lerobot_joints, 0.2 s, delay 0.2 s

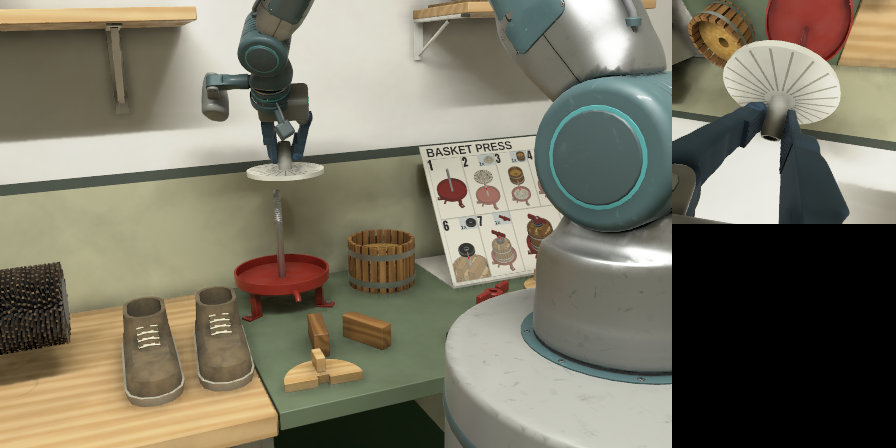R joints -22 34 96 -56 27 82, 717 179 293, 62 -15 -77, 24 97 0, 23. Torso joints 333. Base. Camera -412 389 470, 93 -26 -26, -28 -96 -4
{"j1.pos": -22.2, "j2.pos": 33.5, "j3.pos": 96.4, "j4.pos": -56.4, "j5.pos": 26.7, "j6.pos": 82.4, "grip.pos": 26, "t1.pos": 333.0, "forward.pos": 0.0, "left.pos": 0.0, "turn_left.pos": 0.0}

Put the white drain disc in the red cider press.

{"j1.pos": -23.3, "j2.pos": 36.4, "j3.pos": 94.1, "j4.pos": -58.0, "j5.pos": 26.3, "j6.pos": 84.0, "grip.pos": 0, "t1.pos": 333.0, "forward.pos": 0.2, "left.pos": 0.1, "turn_left.pos": 0.0}
